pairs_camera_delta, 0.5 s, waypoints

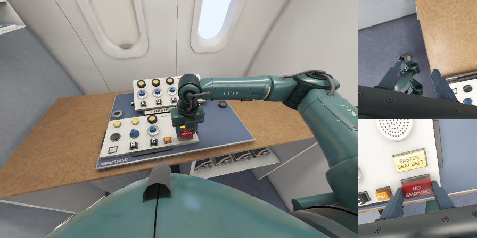R 29 54 488, 0 68 74, 98 -15 14, 55. L -461 133 249, 0 68 73, 28 -70 66, 60. Base. Head -7 47. Camera 469, 0 -68 -73

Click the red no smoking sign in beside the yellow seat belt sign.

R: position x=-2 y=+3 z=+3 rotation rx=+0.0 ry=+0.3 rz=+0.4 grip=-10 | L: position x=+0 y=+0 z=+0 | base forward=+0 left=+0 turn_left=+0.0
